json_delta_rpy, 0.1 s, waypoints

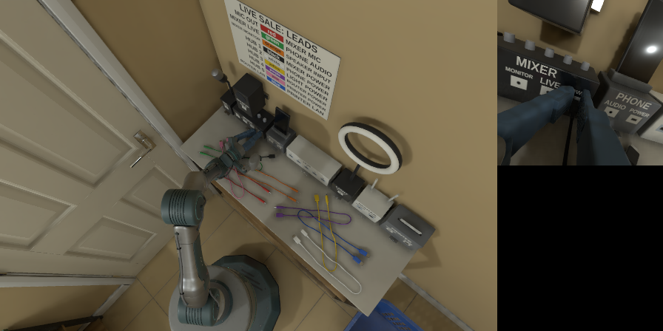R 744 128 903, 94 -30 -16, -29 -95 7, 11. Base. Camera 255 -255 2046, 27 28 -92, 45 -88 -14

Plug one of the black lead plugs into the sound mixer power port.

{"arm": {"position": {"x": 0.3, "y": -0.7, "z": 1.8}, "rotation": {"roll": 0.2, "pitch": 0.0, "yaw": 0.0}, "grip": 0.24}, "base": {"forward": -0.2, "left": 0.0, "turn_left": 0.0}}
